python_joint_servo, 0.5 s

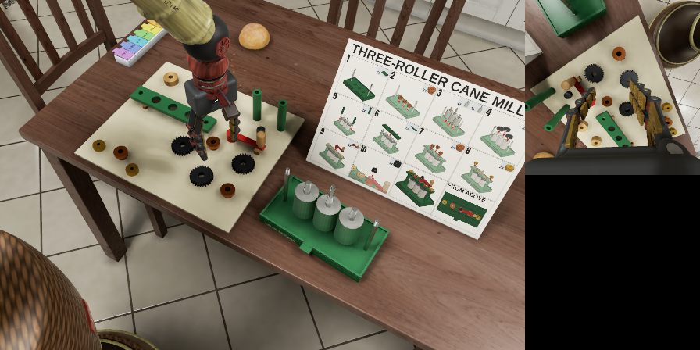R joints -25 28 31 89 0 32 -72, 558 243 113, 0 0 -100, -99 -11 0, 70. Torso joints 258. Camera 356 -373 898, 26 51 -82, 90 -44 1
arm.servo_j([-0.431, 0.481, 0.538, 1.550, -0.004, 0.565, -1.250])
arm.gripper.move(0.070)
torso.move(0.258)

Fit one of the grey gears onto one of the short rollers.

arm.servo_j([-0.597, 0.541, 0.560, 1.520, 0.004, 0.520, -0.985])
